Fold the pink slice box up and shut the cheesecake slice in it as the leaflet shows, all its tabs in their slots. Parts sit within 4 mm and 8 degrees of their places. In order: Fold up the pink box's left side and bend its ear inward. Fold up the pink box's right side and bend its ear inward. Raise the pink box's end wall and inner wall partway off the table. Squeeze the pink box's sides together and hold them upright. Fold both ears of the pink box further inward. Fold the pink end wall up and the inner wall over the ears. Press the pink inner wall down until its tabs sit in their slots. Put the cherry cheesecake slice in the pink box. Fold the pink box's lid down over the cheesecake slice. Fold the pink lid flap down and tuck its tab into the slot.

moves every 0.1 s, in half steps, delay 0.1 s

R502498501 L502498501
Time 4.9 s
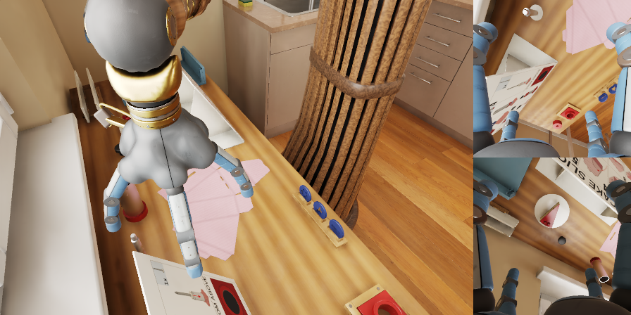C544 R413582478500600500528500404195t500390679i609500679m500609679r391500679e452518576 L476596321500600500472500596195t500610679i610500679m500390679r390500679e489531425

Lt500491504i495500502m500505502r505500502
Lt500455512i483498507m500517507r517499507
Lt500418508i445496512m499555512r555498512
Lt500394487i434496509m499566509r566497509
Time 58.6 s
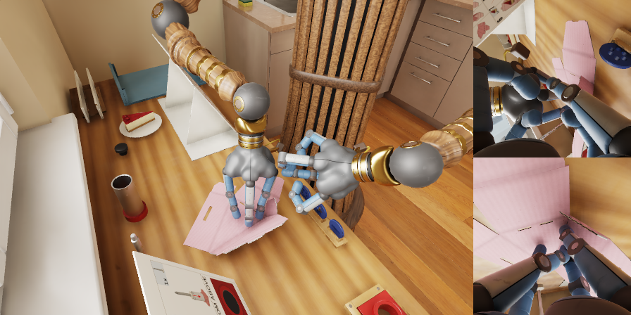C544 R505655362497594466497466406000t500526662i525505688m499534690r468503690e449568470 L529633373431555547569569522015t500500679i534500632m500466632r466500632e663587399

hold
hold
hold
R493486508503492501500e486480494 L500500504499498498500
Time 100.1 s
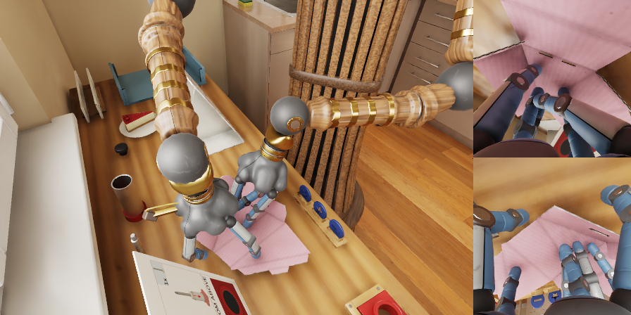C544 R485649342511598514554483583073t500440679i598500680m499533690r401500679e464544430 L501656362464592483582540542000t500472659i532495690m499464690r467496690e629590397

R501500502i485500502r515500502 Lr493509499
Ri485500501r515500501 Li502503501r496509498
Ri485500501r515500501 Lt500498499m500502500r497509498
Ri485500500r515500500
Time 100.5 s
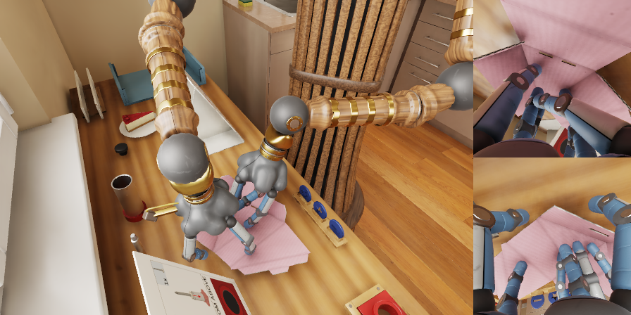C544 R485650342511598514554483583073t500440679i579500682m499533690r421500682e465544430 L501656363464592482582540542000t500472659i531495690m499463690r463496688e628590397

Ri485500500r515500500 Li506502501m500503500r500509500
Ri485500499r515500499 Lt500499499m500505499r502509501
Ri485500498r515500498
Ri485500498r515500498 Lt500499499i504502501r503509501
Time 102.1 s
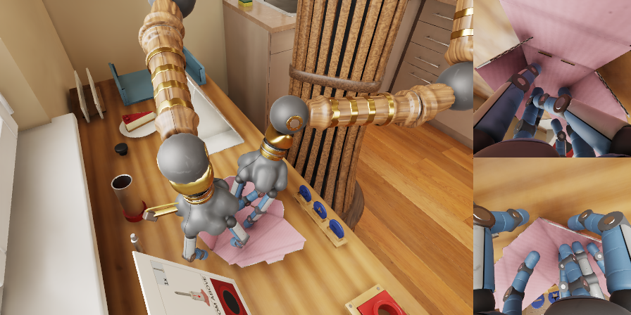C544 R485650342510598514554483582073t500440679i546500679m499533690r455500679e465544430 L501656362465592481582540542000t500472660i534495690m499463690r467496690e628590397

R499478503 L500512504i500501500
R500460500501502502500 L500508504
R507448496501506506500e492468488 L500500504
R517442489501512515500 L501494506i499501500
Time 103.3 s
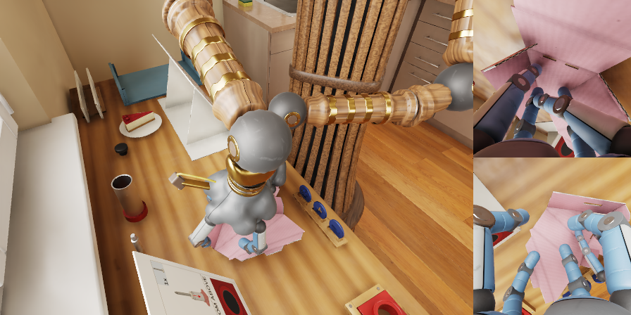C544 R495630333479596520578505562073t500440679i545500679m499533690r455500679e480531414 L502656365465592482582539542000t500473660i532495690m499464690r469496689e628591398

hold
Lr498501501
hold
Lr498502501
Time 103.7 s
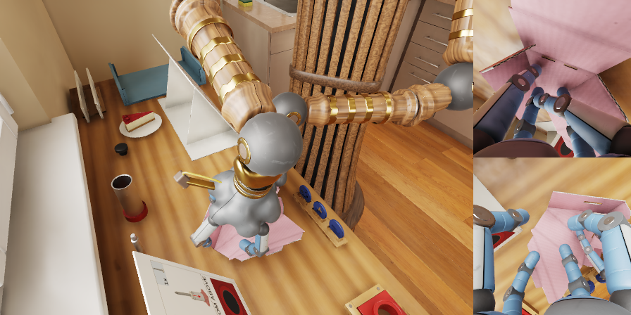C544 R495630333478595520579505562073t500440679i545500679m499533690r455500679e481531414 L502656366465592482582539542000t500473660i532494690m499464690r470495689e628591399

Ri510500500r490500500 Lr497502501
Ri515500503r485500503 Lr496502501
Ri515500503r485500502
Ri515500502r485500502 Li500501499r495503501
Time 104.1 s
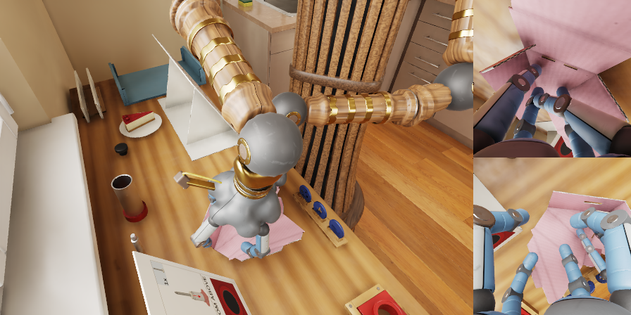C544 R495630333478595520579505562073t500440679i556500681m499533690r444500681e481531414 L502656366465592482582539542000t500473660i532494690m499464690r470495690e628591399

Ri515500501r485500501
Ri515500500r485500500 Lm500502499r495503501
Ri515500500r485500500 Lt500500499i499501500
Ri515500499r485500499 Li498501500m500501499r494503501
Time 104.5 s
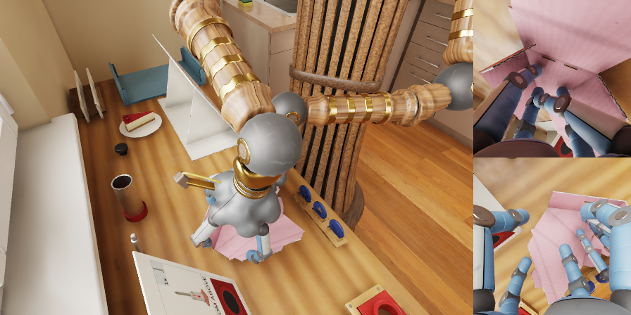C544 R495630333478595520579505562073t500440679i574500682m499533690r426500682e481531414 L502656366465592481582539542000t500472660i531495689m499464690r470496689e628591399

Ri515500498r485500498
Ri515500498r486500498 Lt500499499i499501500m500498501r494503500
Ri513500498r490500499 Li500501500m500497501
Ri510500498r493500499
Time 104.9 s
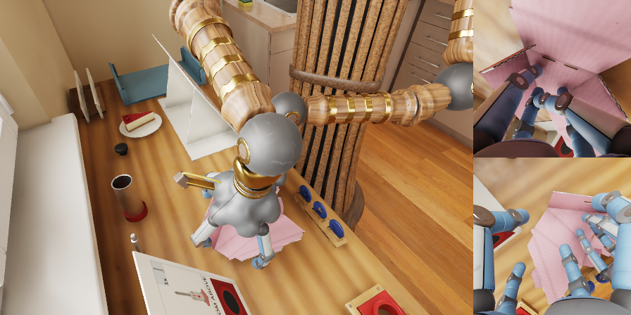C544 R495630333478595520579505562073t500440679i593500680m499533690r408500680e481531414 L501656366465592481582539542000t500472659i530495689m499463690r469496689e628591399

Ri507500499r494500500 Lt500499500m500502500r497504500
R500504504r495500500 Lt500497498m500506499r496504501
R501522506r495500500 Lt500498500i501500501m500502500r498504501
R500538509i501500500r495500499 Lm500504499r497504501
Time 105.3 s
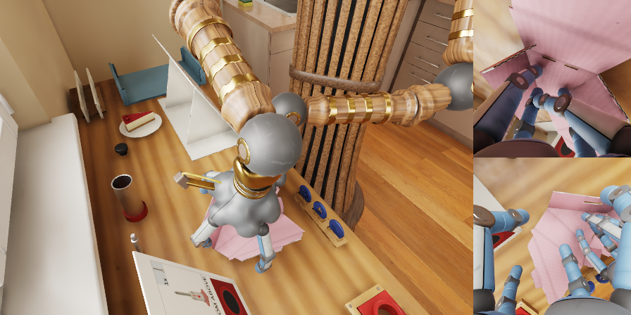C544 R495631333478595520579505562073t500440679i602500679m499533690r400500680e481532414 L501656366465592482582539542000t500471659i530495689m499463690r468496688e628591399

R500546509r495500499 Li502500501r498504501
R494546510r495500499e520520499 Li503500501r499504501
R488536515 Lt500501500i504500501m500503500
R487520518 Lm500502500r498504501
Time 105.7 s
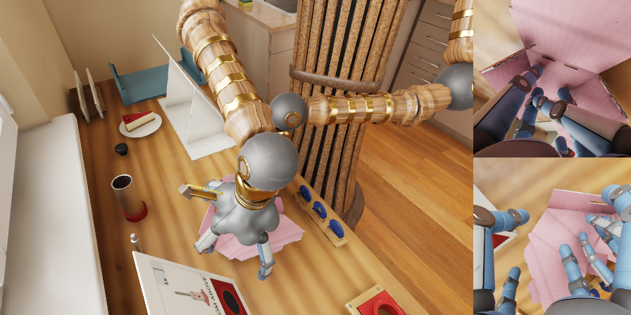C544 R494641335478595520579505562073t500440679i602500679m499533690r394500679e483536415 L501656365465592482582539542000t500471659i530495690m499463690r469496689e628591399

R491510513 Lt500499499i504500501m500503499r499504501
R496502506 Lt500500499i504501501m500505499
Lr497504501
Lt500500499i504501500m500502499r495504502
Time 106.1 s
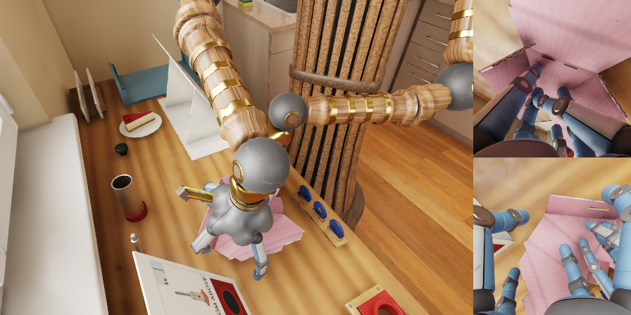C544 R492643337478595520579505562073t500441679i602500679m499533690r393500679e481537416 L501656365465592481582539542000t500472660i532494690m499463690r470496689e628591399

Rr505500501 Lt500498499m500504499r494504502
Rr515500504 Lt500497498i506501501m500503499r493504502
Rr515500504 Li503500500m500502500
Rr515500503 Lt500501501i504500501m500502500r493505501
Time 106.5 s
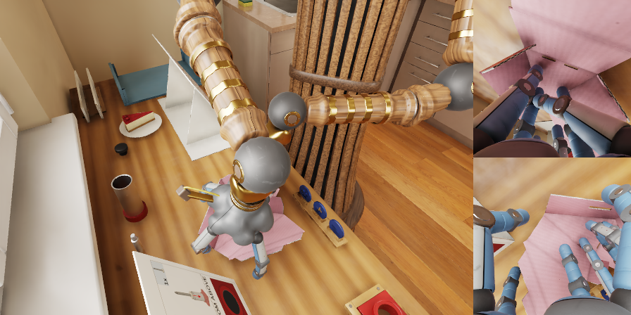C544 R492643337478595520579505562073t500441679i602500679m499533690r402500681e481537416 L501656366465592481582539542000t500471659i530495690m499464690r470495690e628591399

Rr515500502 Li503500500m500502500r501506500
Rr515500502 Lt500500499m500503499r493507501
Rr515500501 Lt500500499m500504499
Rr515500500 Li503501500
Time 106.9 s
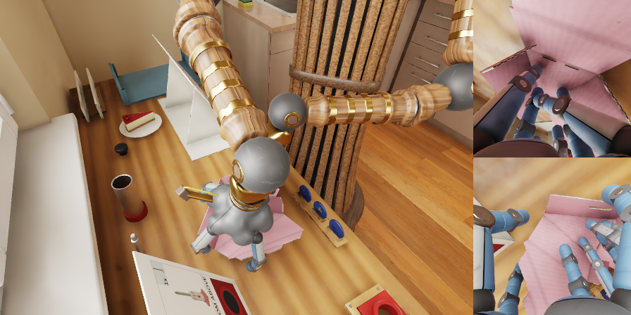C544 R493643337478595520579505562073t500440679i602500679m499533690r421500684e481537416 L501656366465592482582540542000t500472660i531494689m499464690r469495690e628591399

Rr515500500 Lt500499499m500502500r492508501
Rr515500499 Lt500498499i503501500m500502500r491508501
Rr515500498 Li501501500m500503500r491508500
Rr513500498 Li500501500m500505499r490509500
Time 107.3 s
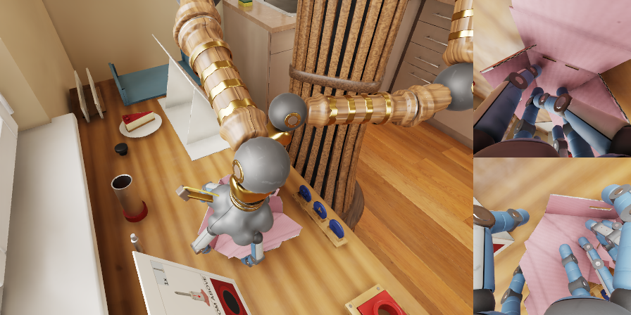C544 R492643337478595520579505562073t500440679i602500679m499533690r440500684e481537416 L501656366465592482582540542000t500472660i532494689m499463691r469495690e628591399

Rr510500498 Lt500499500i501501501m500505499
Rr507500498 Li502500501m500503499r494509500
Rr505500498 Lt500499498i501501501m500504499r495509500
Rr504500498 Lt500500499r495510501
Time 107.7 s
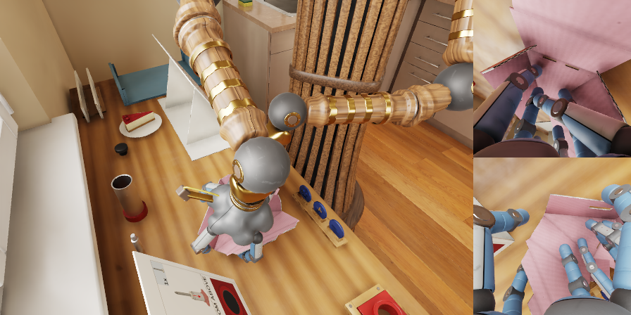C544 R492643337478595520579505562073t500440679i602500679m499533690r452500681e481537416 L501656366465592482582540542000t500472660i531495689m499463691r465495688e628591399

Rr503500498 Lt500499499i502501501m500504499
Lt500502502i503501501r496510502
Lr496510502
Lt500500499i504501501m500502499r497510502
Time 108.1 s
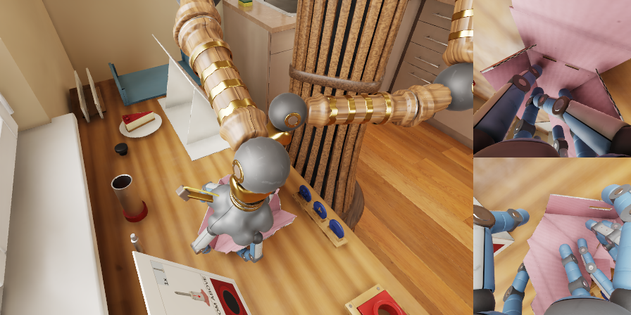C544 R492643337478595520579505562073t500440679i602500679m499533690r455500679e481537416 L501656366465592482582540542000t500473661i531494690m499464690r466496688e628591399

Lt500500499i504501501
Lt500498498i504501501r499510501
R499498503 Lt500497498i502501500r497510501
R492498506499498494500 L500514504502500499500m500506499r498510501
